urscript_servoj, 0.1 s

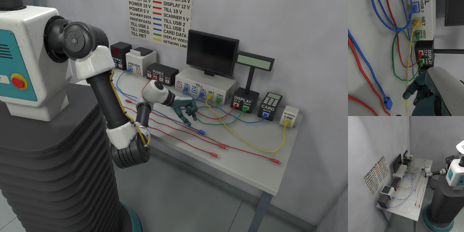R joints -24 26 118 -31 -82 24, 267 -472 61, -28 -64 -72, 91 -40 0, 17, tips 15 24 124, 15 69 125, 6 44 74, -10 40 66, -21 39 60. Torso joints 433. Base. Camera -573 -553 695, 79 15 -59, 21 -98 3
servoj([-0.4107, 0.4506, 2.0597, -0.5391, -1.4246, 0.4103])
rq_move(210)
set_thumb([0.015, 0.024, 0.124])
set_index([0.015, 0.069, 0.125])
set_middle([0.006, 0.044, 0.074])
set_ring([-0.010, 0.040, 0.066])
set_little([-0.021, 0.039, 0.060])
set_torso([0.433])
set_base([0.000, 0.000, 0.0000])

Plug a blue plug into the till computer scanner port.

servoj([-0.4072, 0.4473, 2.0575, -0.5416, -1.4249, 0.4066])
set_base([-0.006, -0.008, -0.0190])
